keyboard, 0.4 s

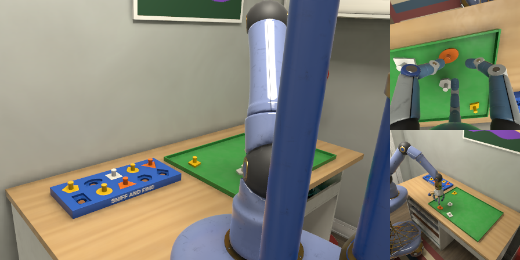R 234 474 1033, 0 100 0, -100 0 -4, 45, tips 0 -30 146, 26 15 146, -26 15 146. Base. Camera 553, 2 32 95, 100 -5 0

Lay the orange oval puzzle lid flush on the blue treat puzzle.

> d18 f21 w3 x1
